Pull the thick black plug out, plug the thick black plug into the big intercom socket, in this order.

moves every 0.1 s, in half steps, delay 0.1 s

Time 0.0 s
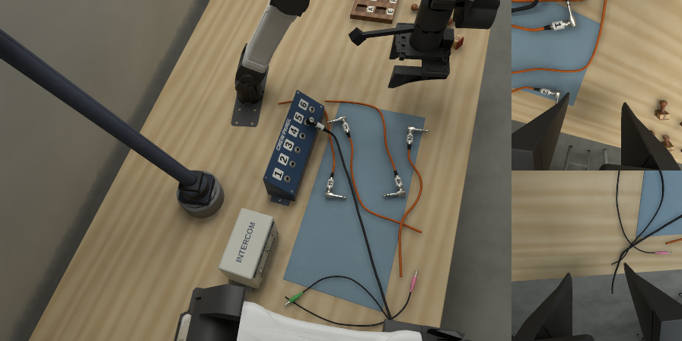C562 R519688253500600501517499599075 L544690398500600499516501599075

hold
L496498496500500498500
L490494492498500494493
L474490485498502490500
L449486478498504486492
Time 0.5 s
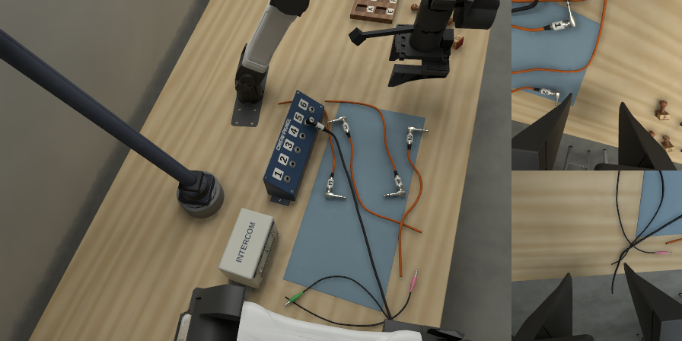C562 R519688253500600501517499599075 L543690397499600499517501599068

L423476464497508480500
L401468453497512476491
L380466444495512472500
L368470442495512472492
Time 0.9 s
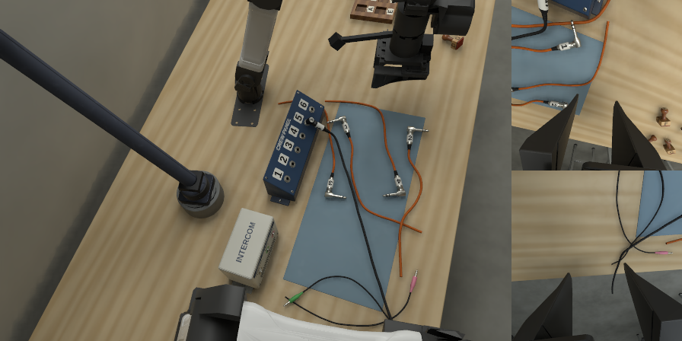C562 R519688253500600501517499599075 L530687392505600498523501597051

L358476442495512474500
L352480444497510478495
L362484452499508482500
L379488462502506484500
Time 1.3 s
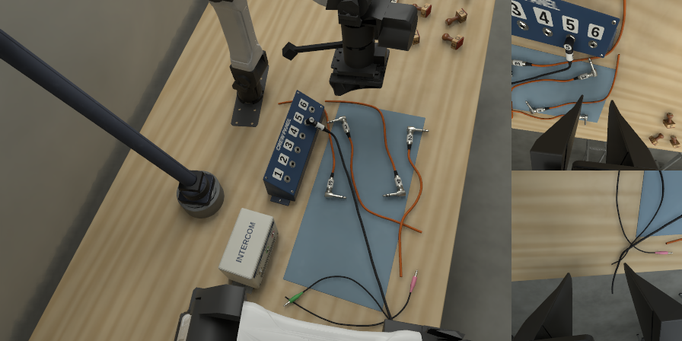C562 R519688253500600501517499599075 L509683384514599494532501595038

L403492475
L428494486504496490500
L452498497504494494500
L470500505504492496497
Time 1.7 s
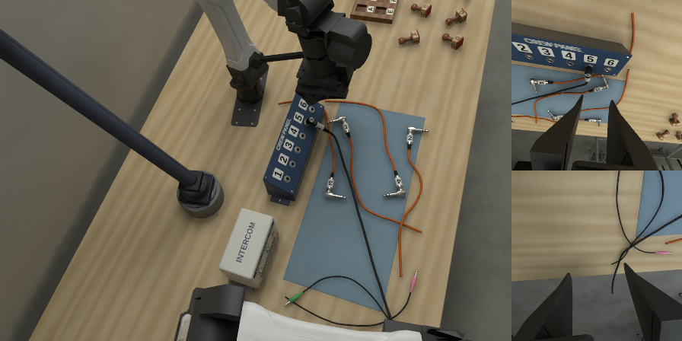C562 R519688253500600501517499599075 L498682379519598492536500593038

hold
L490504508504494500500
hold
hold
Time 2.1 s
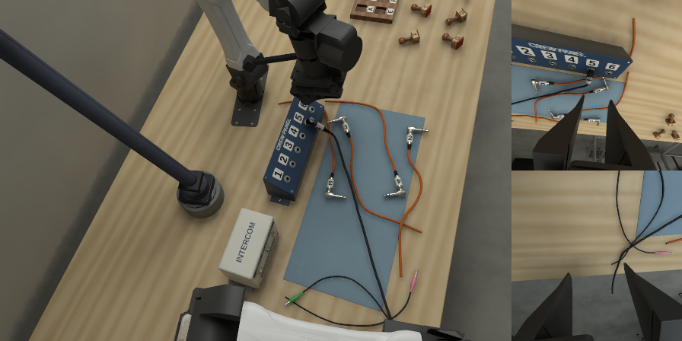C562 R519688253500600501517499599075 L497682379521598493534499594035

L500506500500498496500
L508512494496498492500
L512522490494498486500
L518534485489498480500
L521548479485498474500
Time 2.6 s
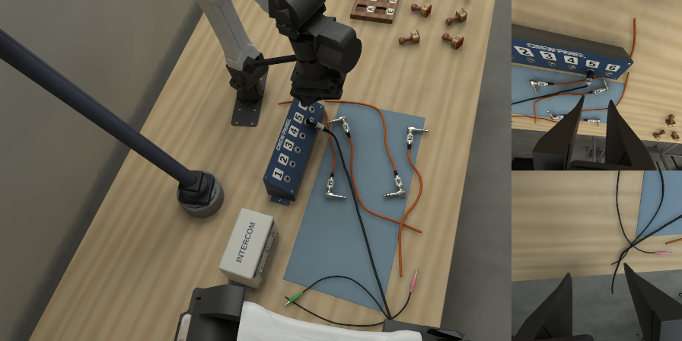C562 R519688253500600501517499599075 L497684379522597493534499594035

L525558473481498469500
L531566469477498465500
L537568465475498461500
L535562467477498465500
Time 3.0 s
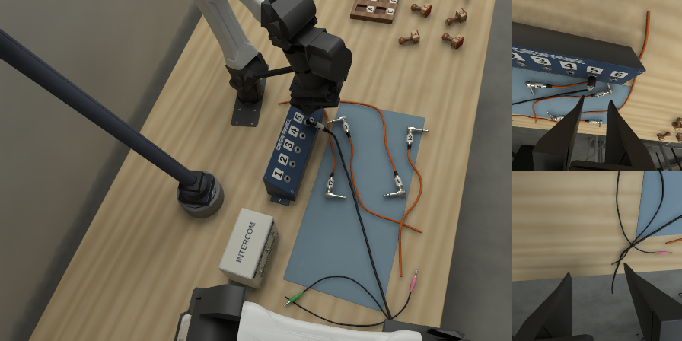C562 R519688253500600501517499599075 L498693378531594487534501594035

L531554471479498469500
L523542475
L515534482
L510524486
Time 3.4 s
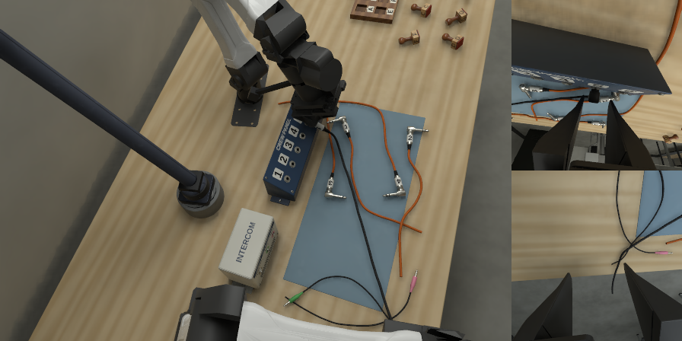C562 R519688253500600501517499599075 L499700376540590482535503594035

L506518490
hold
L504506496
hold
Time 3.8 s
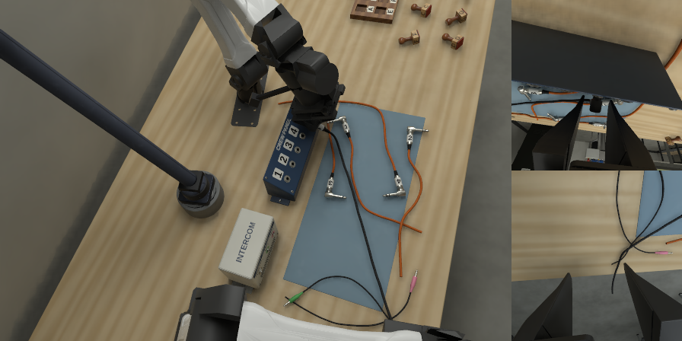C562 R519688253500600501517499599075 L500703376542589480535504594035

hold
L502502498498498496465
L500502498498498496500
hold
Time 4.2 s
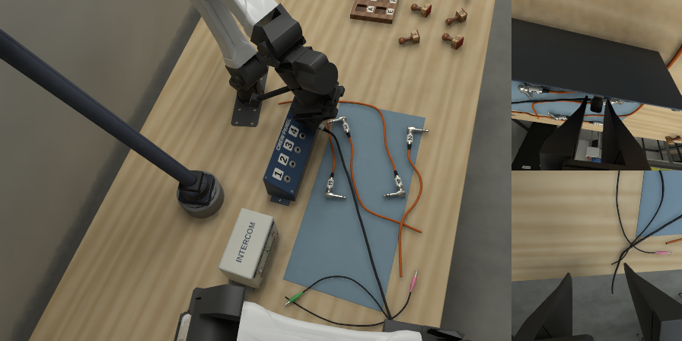C562 R519688253500600501517499599075 L500702375542588479535505594013

hold
L504500500498498494500
L522482487494496488500
L541462473487494480500
L565434458479494473500
L586410443473494465500
L594398439471494463500
L596392437471496465500
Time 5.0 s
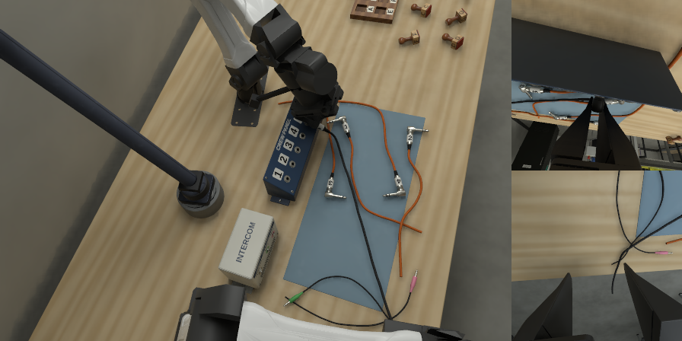C562 R519688253500600501517499599075 L501702375543588480534504594012

L590392441473498469500
L584394447477500473500
L575398456483500476500
L563406464487502482500
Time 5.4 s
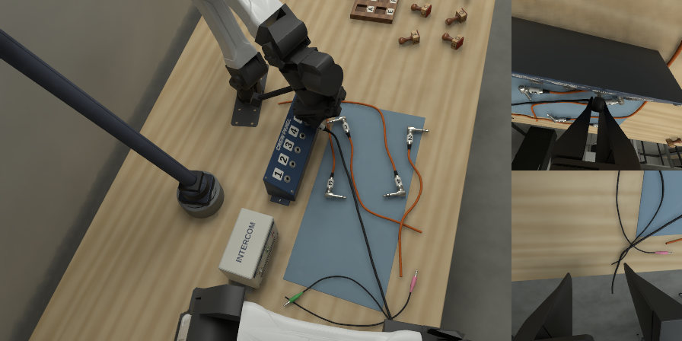C562 R519688253500600501517499599075 L502701375540590482534504594012

L549418472492502488500
L528446485498504498500
L502484504508504510500
L492500514
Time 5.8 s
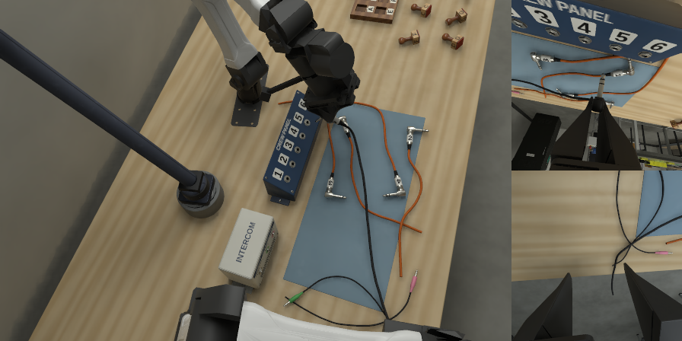C562 R519688253500600501517499599075 L509689370546585476534507594012

hold
hold
hold
L502490500
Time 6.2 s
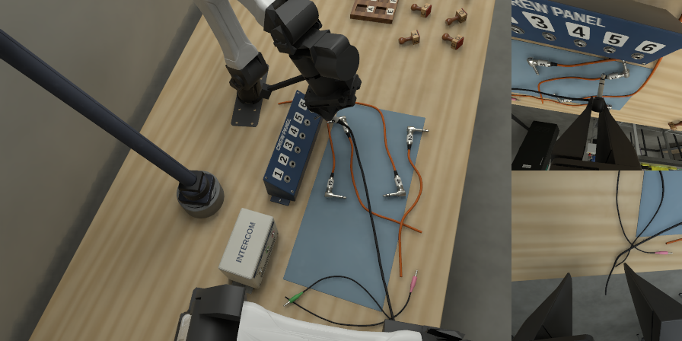C562 R519688253500600501517499599075 L508690372542589480535505594012

L502490498500502502500
L504488490498504504500
L505486478494506510500
L505478460491510518500
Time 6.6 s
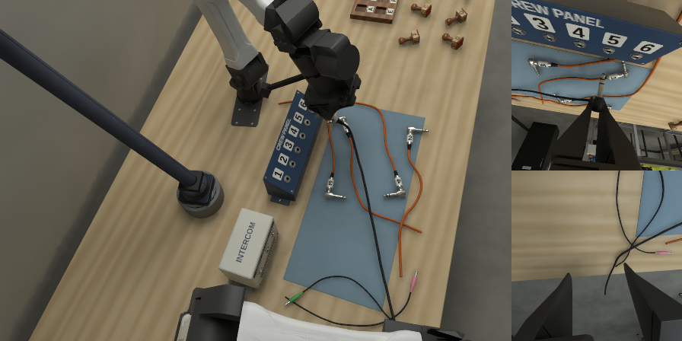C562 R519688253500600501517499599075 L508690372541589480535505593012

L504472440485514526500
L501464418479520537500
L495462400475524545500
L483464386472528551500
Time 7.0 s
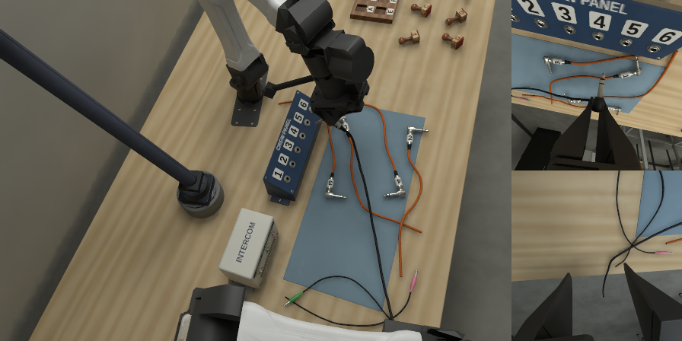C562 R519688253500600501517499599075 L509687364530591473539515591012

L468470377472532555500
L456476375470530559500
L446480374470528561500
L438484370470528563500
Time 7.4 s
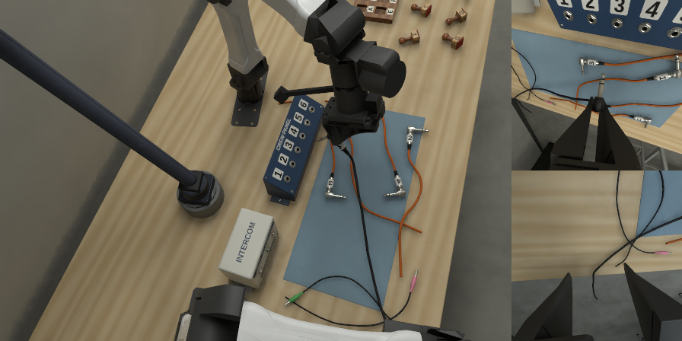C562 R519688253500600501517499599075 L508684348507592460544533584012

L434486370470528563500
L434488368470526563500
L434488368470526563500
L436490368470526563500
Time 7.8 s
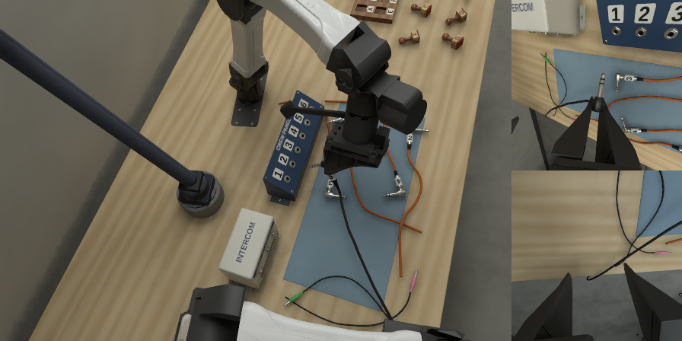C562 R519688253500600501517499599075 L502684332480585451543552573012

L436490370470526563500
L438488372470526565500
L438488372470526565500
L440494370468526563500
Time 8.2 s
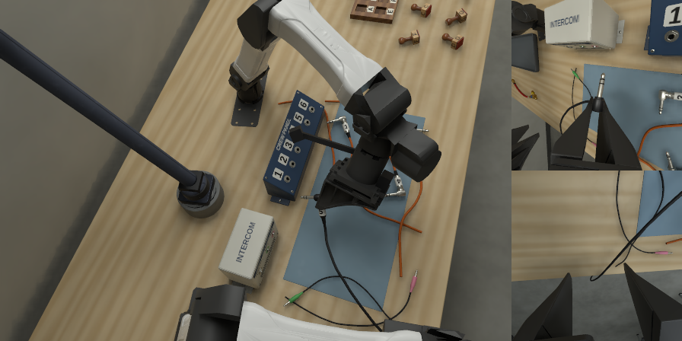C562 R519688253500600501517499599075 L496685315456572445537570562012

L440502370468526559500
L438518378470526555500
L437534394474524551500
L437554416481520547500
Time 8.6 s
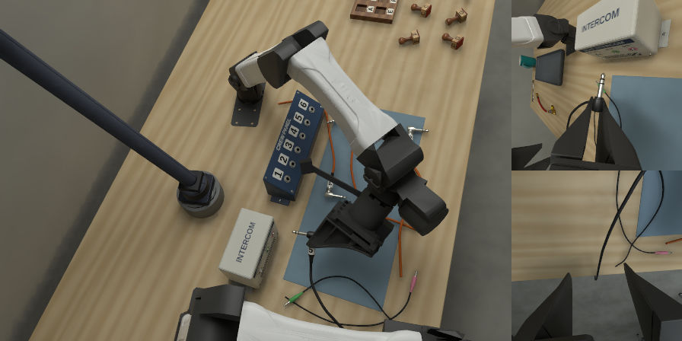C562 R519688253500600501517499599075 L490688298437553444527583549012

L438570436487516542500
L444578450491512536500
L453574457491510530500
L467550457487508522500
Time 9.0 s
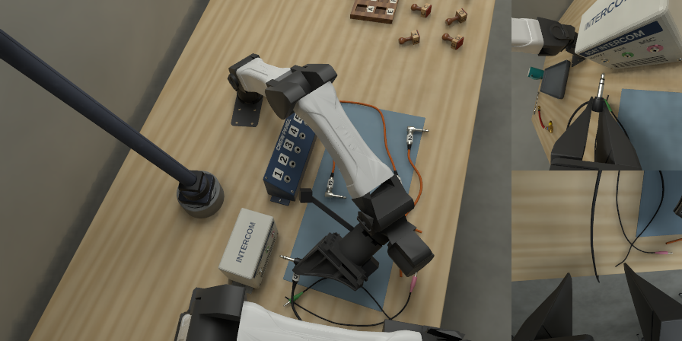C562 R519688253500600501517499599075 L483699291426542447517588545012

L479524457482506515500
L489506462
hold
hold
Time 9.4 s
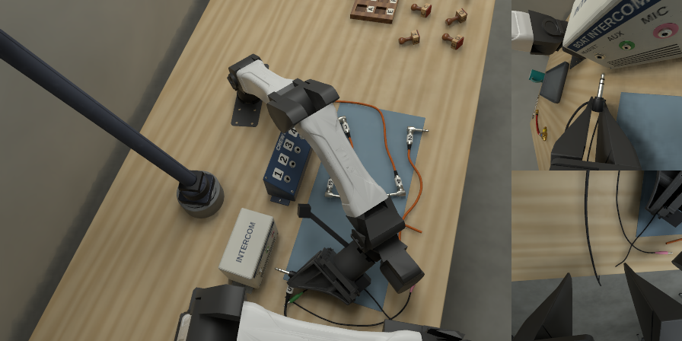C562 R519688253500600501517499599075 L481703287424536447514590541012

hold
hold
hold
hold
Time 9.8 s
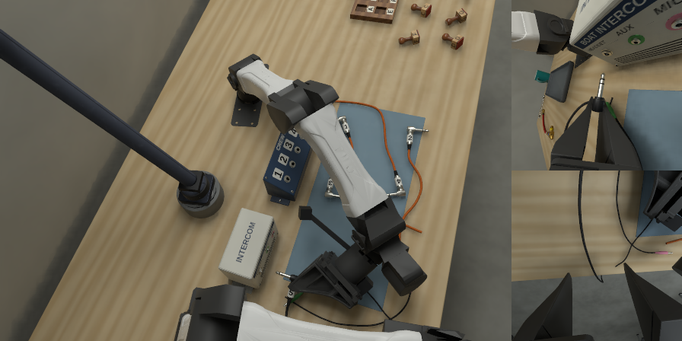C562 R519688253500600501517499599075 L481702286424535446514591539012

hold
hold
hold
hold
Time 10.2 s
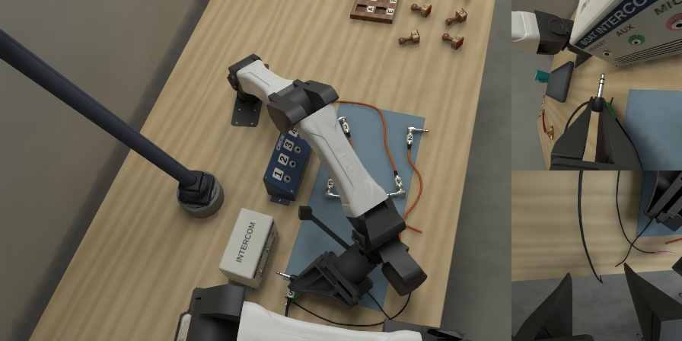C562 R519688253500600501517499599075 L481702286424535446514591539012

hold
L488488494494502504500
L482478495490502504500
L476470497486502502500
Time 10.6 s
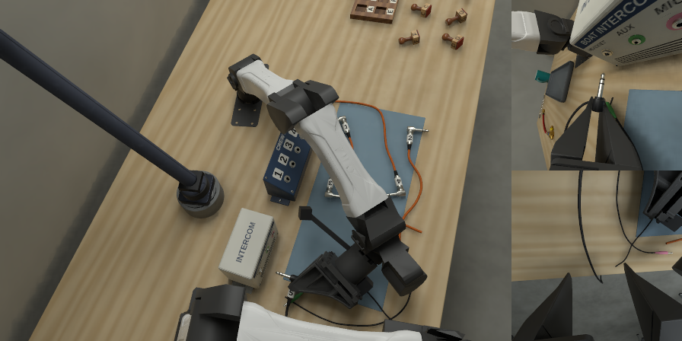C562 R519688253500600501517499599075 L481702286424535445514591538012

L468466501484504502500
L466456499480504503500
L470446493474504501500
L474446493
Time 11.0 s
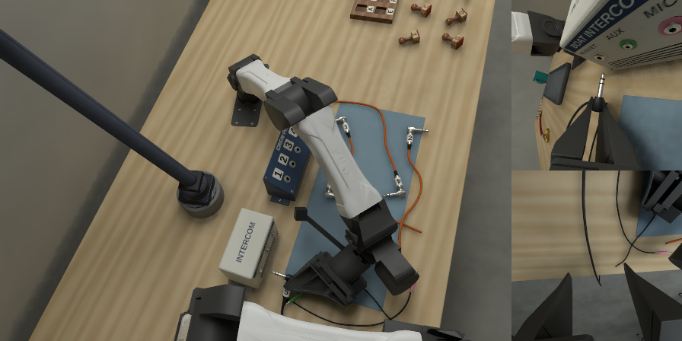C562 R519688253500600501517499599075 L478703287423533445513592538012

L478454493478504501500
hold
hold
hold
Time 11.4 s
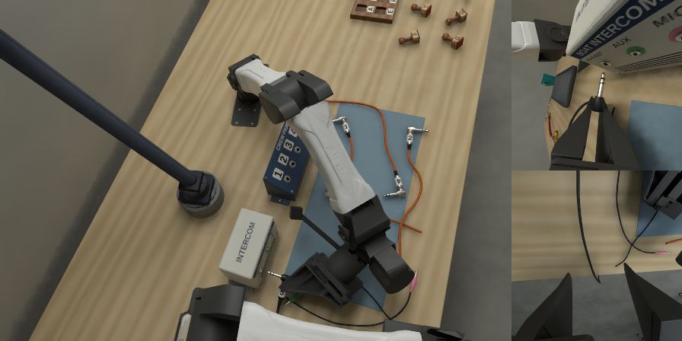C562 R519688253500600501517499599075 L476702286423531443514594533012

hold
hold
hold
hold
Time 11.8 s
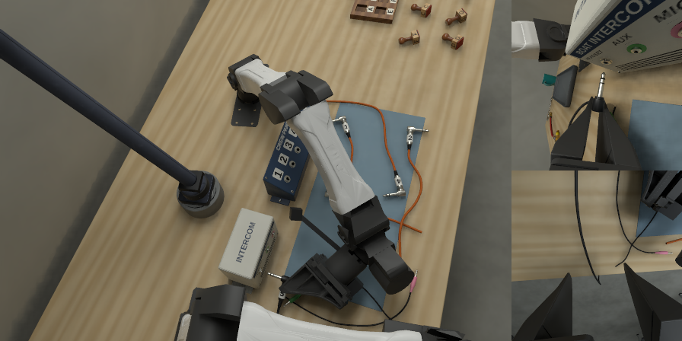C562 R519688253500600501517499599075 L476702286424531443514594532012

hold
hold
hold
hold
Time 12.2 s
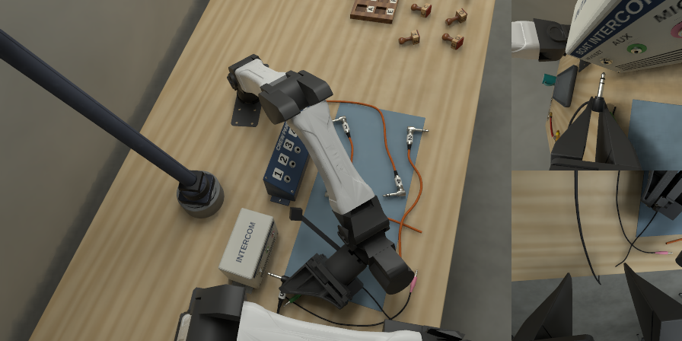C562 R519688253500600501517499599075 L476702286424530443514594532012

hold
hold
L478474507496506506500
L468480509500510508500
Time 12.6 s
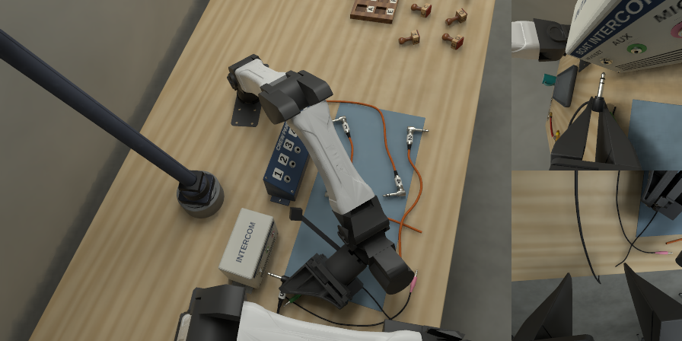C562 R519688253500600501517499599075 L476702286424530443514594532012

L464482511500512508500
L462482511502512508500
L464484511
L468482511500510506500
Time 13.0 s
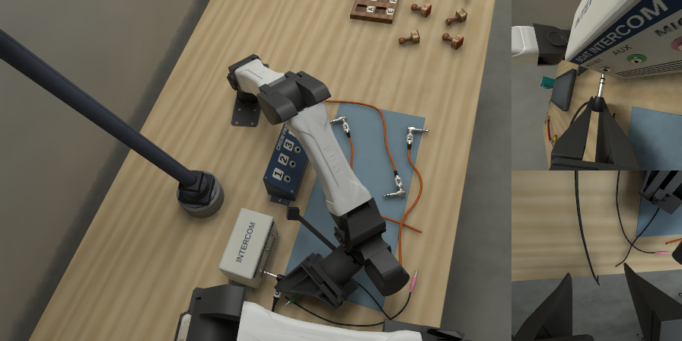C562 R519688253500600501517499599075 L473702287421530446513593533012

L472478513498504504500
L469474517498502506500
L455474521500506510500
L447472522498510512500
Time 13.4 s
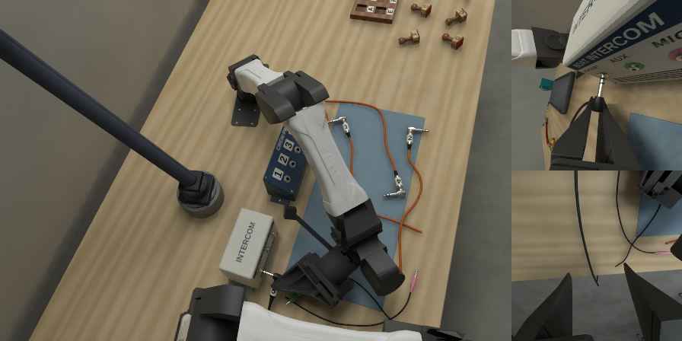C562 R519688253500600501517499599075 L471702287421530446513594533012

L451474518500512514500
L453474517502514514500
hold
hold
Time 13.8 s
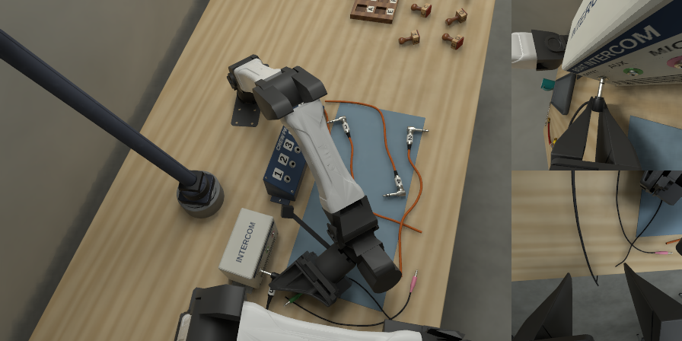C562 R519688253500600501517499599075 L471702288422529445513594532012

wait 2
L437472520506518516500
L419472526511522520500
L397476539519526525500
L378480552525532531500
L364474560527534533500
L352468567527536537500
L344466571
L338466577527538537500
L338466579
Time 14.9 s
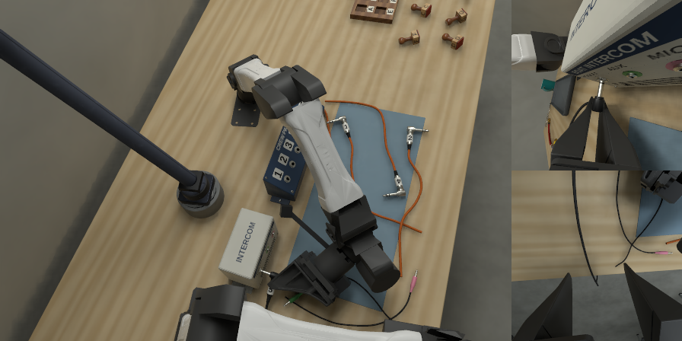C562 R519688253500600501517499599075 L468701288421529446513594532012

L348468575527536537500
L360468570525534537500
L374470564525530533500
L400476551519524525500
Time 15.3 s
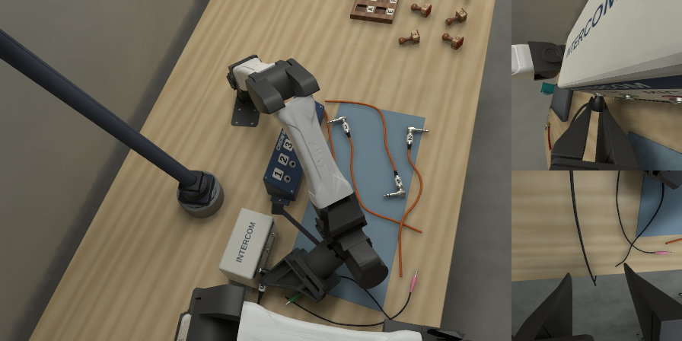C562 R519688253500600501517499599075 L465701289421529446513594531012

L429480534514516516500
L461484519508506506500
L490484504502498498500
L514486492498490492500
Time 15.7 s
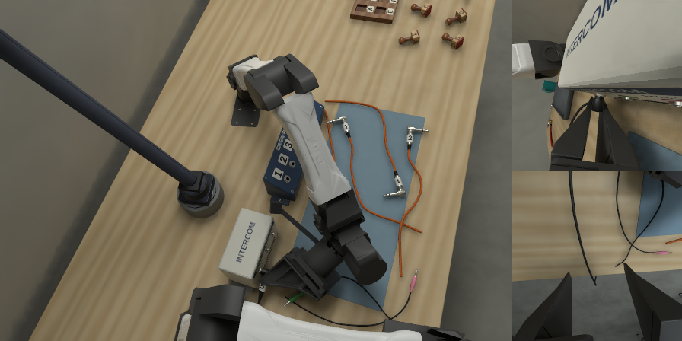C562 R519688253500600501517499599075 L466701290423530444514594530012

L531486483494486486500
L533484481494486486500
L529484481
L512482488496492492500
L492482494498498496500
L488482496498500498500
L488482496
hold
hold
L494482496500498498515
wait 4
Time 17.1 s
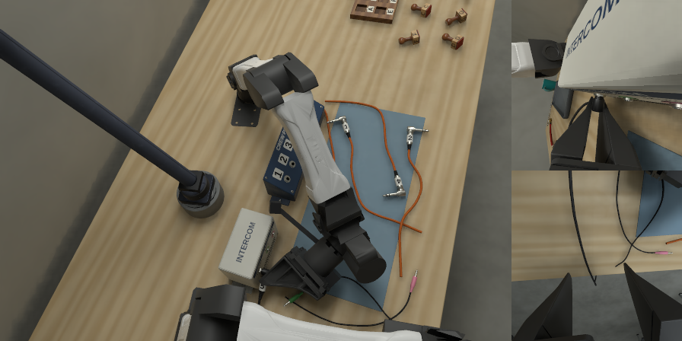C562 R519688253500600501517499599075 L466702290424530443514594531012

hold
hold
hold
L502474498494500496500
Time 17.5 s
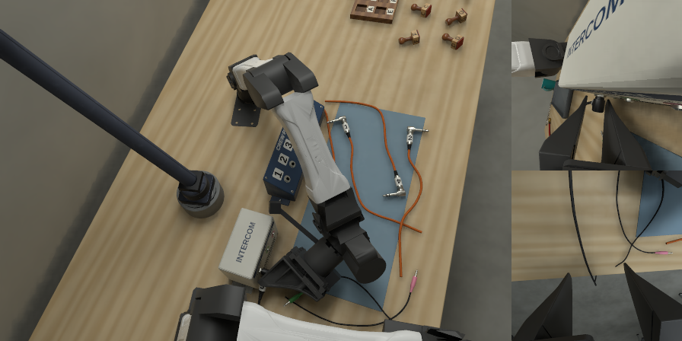C562 R519688253500600501517499599075 L466702290424530443514594532027

L514456502488502496500
L530442507484502496500
L544430515
L561422518486504498500
L577422522490502500500
L581420526494502502532
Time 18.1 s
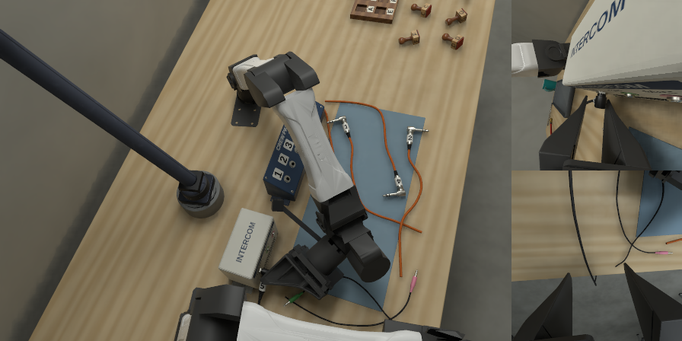C562 R519688253500600501517499599075 L471699291424530442515594530028

L589408523496502508500
L595396519494500510537
L575416522
L545448527510504514504
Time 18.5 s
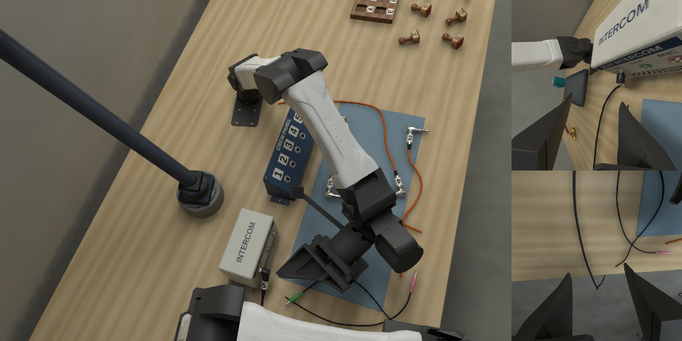C562 R519688253500600501517499599075 L484685292426529439518596523071

L521472525
L509484524
L501492518
hold
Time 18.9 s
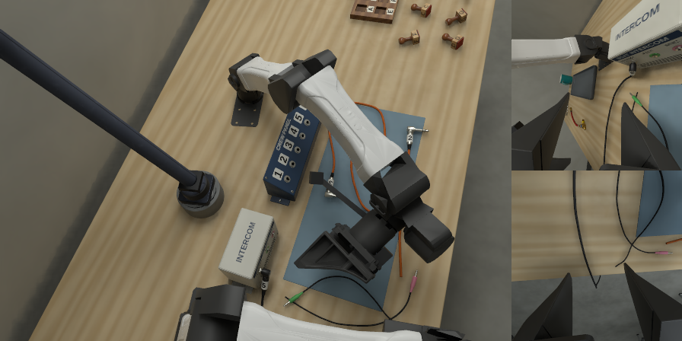C562 R519688253500600501517499599075 L488679294425529441516595526075

hold
hold
hold
hold
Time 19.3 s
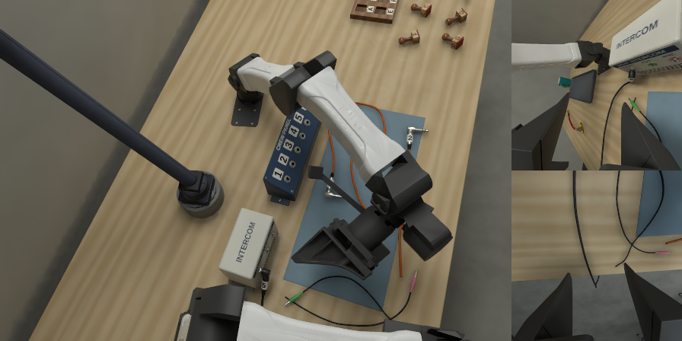C562 R519688253500600501517499599075 L487678295423529443514595529075

hold
hold
hold
hold
